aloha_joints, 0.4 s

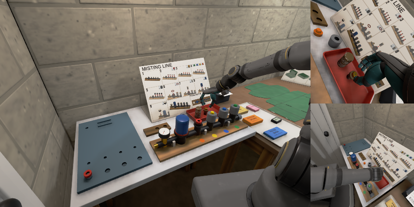R joints -128 -39 -130 99 0 29 -53, 548 -18 890, 0 0 -100, 79 61 0, 26, tips 13 20 104, 20 59 105, 5 58 105. Torso joints 505. Camera -81 320 1283, 86 -8 -50, -11 -99 -3
[-2.237, -0.685, -2.268, 1.724, 0.000, 0.511, -0.929, 0.32, 0.013, 0.020, 0.104, 0.020, 0.059, 0.105, 0.005, 0.058, 0.105, 0.505]

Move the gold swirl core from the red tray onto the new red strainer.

[-2.249, -0.735, -2.288, 1.736, -0.025, 0.459, -0.939, 0.16, 0.013, 0.028, 0.104, 0.020, 0.050, 0.105, 0.005, 0.053, 0.105, 0.505]
